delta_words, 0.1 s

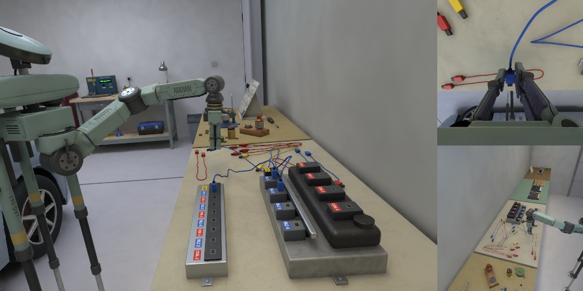R -39 336 1144, -7 100 1, -3 1 -100, 18. Base. Camera 447, -2 29 96, 100 8 0

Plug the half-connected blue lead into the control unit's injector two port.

R right 9 up 33 near 43 tipright 6 close 18 B500500500
